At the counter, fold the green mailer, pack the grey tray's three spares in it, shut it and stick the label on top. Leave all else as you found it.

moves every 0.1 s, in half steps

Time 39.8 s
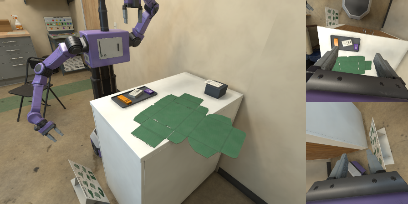C532 R341710459568571481433550446050e308608524 L470525531500600500579500562094e498504603

R502476500e506474497 L500476500e504470499
R500486500
hold
L500496500
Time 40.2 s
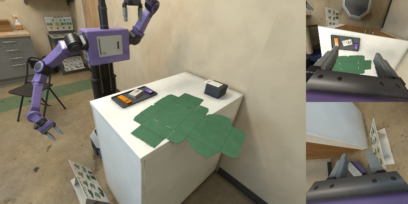C532 R341708459568571481433550446050e309605523 L470523531500600500579500562094e499500603

R500498500
hold
hold
R498444500 L494548481500474500460
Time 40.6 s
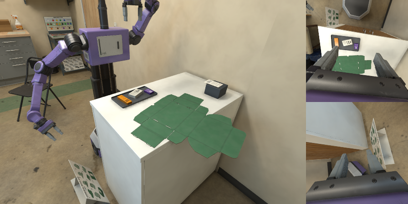C532 R341708459568571481433550446050e308605523 L470523530500600500578500562092e499500603

R498388500 L487598463500448500460
R500342500 L483640448500428500460
R504328501 L483652444500420500470
R506324501 L481654442498418500500
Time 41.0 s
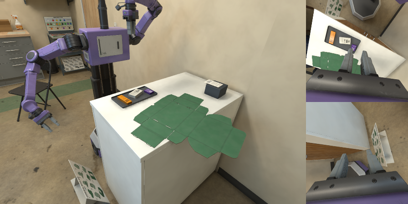C532 R340684458567571480432549446050e298589528 L468545522501600501549499587024e504505596

R506324501 L479654442498418500500
R508324499498498498500e474388550 L477654442498418500500
R512324497496494501500 L479654442498418502500
R525328489488488503500 L479656442498418502500
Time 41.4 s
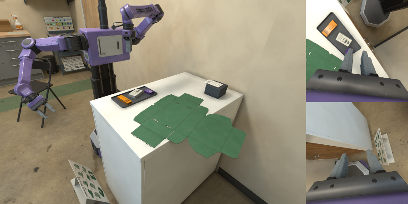C532 R341656458567572480432548444050e293570536 L464570513500600501505499600024e508513586

R544336478481480508500 L480656440498418500500
R568350465468468516500 L480656440498418500500e490554423
R591366454456458522500 L480654440498418500500
R612388442447448527500e500472454 L478654440498418500500
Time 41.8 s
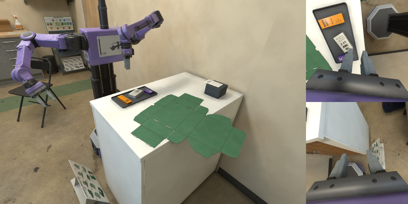C532 R350634454565573479439534429050e292560539 L462592504500600501465499594024e507522573

R627408434440442532500e501480429 L481648444498422500500
R636422428434438535500e506486406 L487608459498442500500
R642430426432436535500e516492387
R644432425432436535500 L499520492
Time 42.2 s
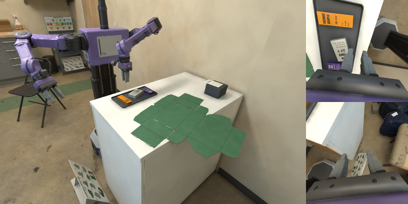C532 R375619441558577473469490405050e293557525 L459612497500600501434499575024e504531563

R644432427430434535500 L500504500
R644432425430434535500
R644434423430434535500
R645434421430436535500
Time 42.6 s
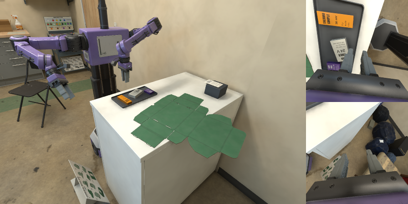C532 R399608430555575464511451413050e301559503 L459612497500600500434500575024e504532563

R646434423430436535500
R646432423430436535500
R638434428434440533500
R598452447451456524500
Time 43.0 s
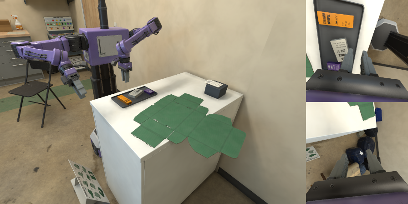C532 R423597418557570456547429448050e316562484 L459612497500600500434500575024e504532563

R553474471
hold
hold
hold
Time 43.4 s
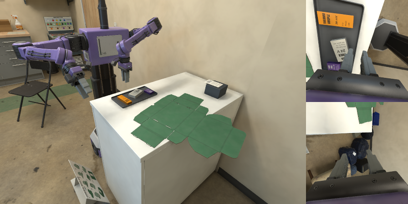C532 R427595416557568454553427457050e321562480 L459612497500600500434500575024e504532563

R500500500
L502516500
L500544500
L498570500
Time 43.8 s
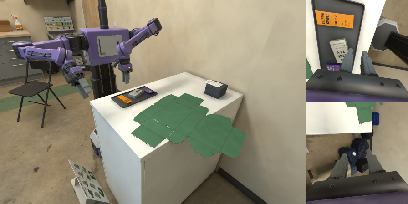C532 R427595416557568454553427457050e321562480 L459616497500600500434500575024e504533562

L496582501500498500500
L498578500
L498568500
L498556502
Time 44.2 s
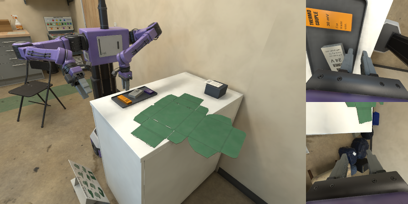C532 R427596416557568454553427457050e321562480 L459628497500600500433500574024e504539559

L500550502
L500540502
L500524500
hold
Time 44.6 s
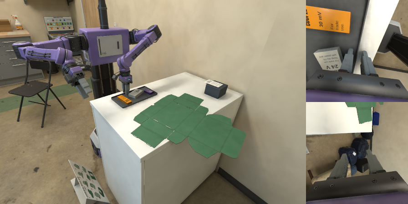C532 R427595416557568454553427457050e321562480 L459634497500600500433500574024e504543558

hold
hold
L500500500500500500476
hold
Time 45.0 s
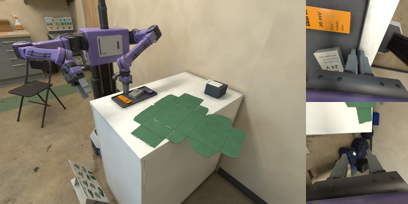C532 R427595416557568454553427457050e321562480 L459634497500600500433500574002e504543557

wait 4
L502500502
L513500510
L527500523
L549500540
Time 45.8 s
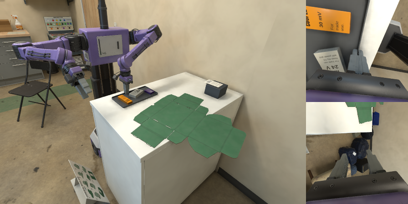C532 R426596416557568454553427457050e321562480 L460634498500600500433500574003e505543559

L565500554
L577500565
L579500567
L581500566
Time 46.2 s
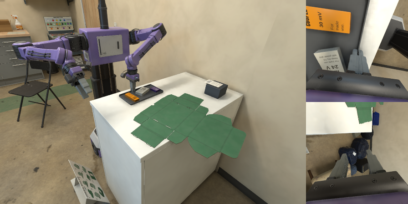C532 R427595416557568454553427457050e321562480 L471634507500600499433500574003e515540568

L579500567
L579500567
L579500567
L579500567
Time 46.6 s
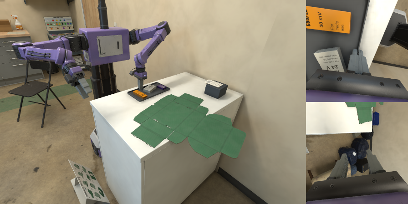C532 R427596416557568454553427457050e321562480 L484634519500600499433500574003e523539581

L581500566
L581500566e529488583
L579500567
L579500567
